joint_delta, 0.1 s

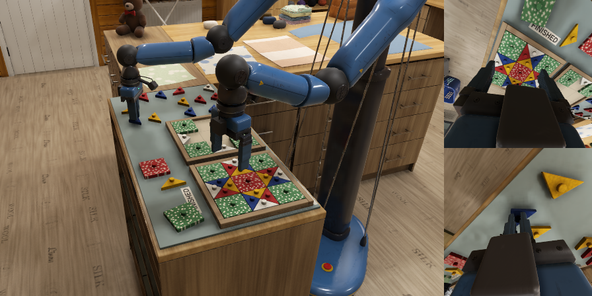R joints 24 38 52 0 -90 25, 605 -446 921, 0 -1 -100, -75 -66 0, 12. L joints -10 39 76 0 -114 10, 632 118 1052, 0 0 -100, 0 -100 0, 94. Torso joints 776. Base. Camera 1186 752 1610, -54 -65 -54, -77 63 2

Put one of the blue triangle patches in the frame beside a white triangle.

R496487559500454489488 L500500501500500500500 B500500500
